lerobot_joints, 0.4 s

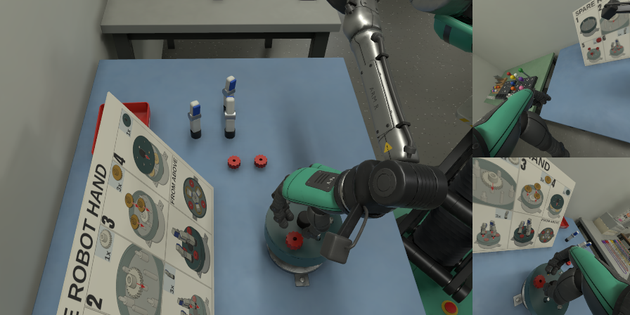R joints 122 21 -116 83 88 -104 139, 567 -156 135, 0 0 -100, 11 -99 0, 21, tips 13 29 124, 24 64 125, 7 66 126, -10 43 56, -22 42 51. L joints 86 49 -51 112 59 -98 50, 543 179 242, 0 0 -100, -100 0 0, 96, tips 15 12 123, 21 -106 124, 4 -106 125, -12 -107 122, -28 -104 102. Torso joints 196. Base. Camera 849 8 686, -42 -46 -78, -75 66 2
{"right_j1.pos": 121.5, "right_j2.pos": 20.8, "right_j3.pos": -115.6, "right_j4.pos": 82.6, "right_j5.pos": 87.9, "right_j6.pos": -104.0, "right_j7.pos": 138.6, "right_grip.pos": 22, "right_thumb_x.pos": 12.9, "right_thumb_y.pos": 29.0, "right_thumb_z.pos": 123.6, "right_index_x.pos": 23.7, "right_index_y.pos": 64.2, "right_index_z.pos": 125.2, "right_middle_x.pos": 6.8, "right_middle_y.pos": 66.0, "right_middle_z.pos": 125.7, "right_ring_x.pos": -10.5, "right_ring_y.pos": 43.1, "right_ring_z.pos": 56.1, "right_little_x.pos": -22.1, "right_little_y.pos": 41.9, "right_little_z.pos": 51.2, "left_j1.pos": 85.8, "left_j2.pos": 48.6, "left_j3.pos": -50.5, "left_j4.pos": 111.9, "left_j5.pos": 59.4, "left_j6.pos": -97.9, "left_j7.pos": 49.6, "left_grip.pos": 100, "left_thumb_x.pos": 15.1, "left_thumb_y.pos": 12.0, "left_thumb_z.pos": 123.1, "left_index_x.pos": 21.1, "left_index_y.pos": -105.7, "left_index_z.pos": 124.2, "left_middle_x.pos": 4.0, "left_middle_y.pos": -106.2, "left_middle_z.pos": 125.3, "left_ring_x.pos": -12.5, "left_ring_y.pos": -106.9, "left_ring_z.pos": 121.5, "left_little_x.pos": -28.1, "left_little_y.pos": -104.4, "left_little_z.pos": 102.2, "t1.pos": 195.9, "forward.pos": 0.0, "left.pos": 0.0, "turn_left.pos": 0.0}

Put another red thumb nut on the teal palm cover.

{"right_j1.pos": 129.9, "right_j2.pos": 45.8, "right_j3.pos": -118.8, "right_j4.pos": 112.8, "right_j5.pos": 71.4, "right_j6.pos": -90.0, "right_j7.pos": 113.0, "right_grip.pos": 31, "right_thumb_x.pos": 14.4, "right_thumb_y.pos": 24.4, "right_thumb_z.pos": 124.1, "right_index_x.pos": 23.7, "right_index_y.pos": 69.4, "right_index_z.pos": 125.2, "right_middle_x.pos": 6.9, "right_middle_y.pos": 69.6, "right_middle_z.pos": 125.1, "right_ring_x.pos": -10.3, "right_ring_y.pos": 40.9, "right_ring_z.pos": 63.5, "right_little_x.pos": -21.7, "right_little_y.pos": 40.2, "right_little_z.pos": 56.9, "left_j1.pos": 85.7, "left_j2.pos": 48.7, "left_j3.pos": -50.5, "left_j4.pos": 112.1, "left_j5.pos": 59.3, "left_j6.pos": -97.9, "left_j7.pos": 49.7, "left_grip.pos": 100, "left_thumb_x.pos": 15.1, "left_thumb_y.pos": 12.0, "left_thumb_z.pos": 123.1, "left_index_x.pos": 21.1, "left_index_y.pos": -105.7, "left_index_z.pos": 124.2, "left_middle_x.pos": 4.0, "left_middle_y.pos": -106.2, "left_middle_z.pos": 125.3, "left_ring_x.pos": -12.5, "left_ring_y.pos": -106.9, "left_ring_z.pos": 121.5, "left_little_x.pos": -28.1, "left_little_y.pos": -104.4, "left_little_z.pos": 102.2, "t1.pos": 196.1, "forward.pos": 0.0, "left.pos": -0.1, "turn_left.pos": 0.0}
